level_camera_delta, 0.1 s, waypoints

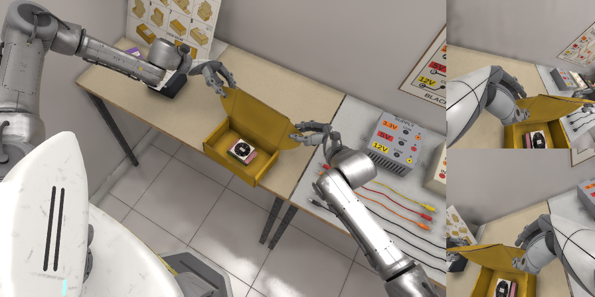R 205 784 485, -77 48 43, 60 28 75, 24, tips 15 31 134, 25 71 135, 7 71 135, -11 43 72. L 1 785 647, 59 48 -65, -59 -28 -75, 24, tips 15 -30 134, 26 -71 136, 7 -70 135, -11 -44 72. Base. Camera 1751, -2 88 48, 100 2 0

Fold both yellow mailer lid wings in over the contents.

R500501499500500500499t500500500i500500500m500500500r500500500 L500500499500500500501t500501499i500500500m500500500r500500499 B500499500
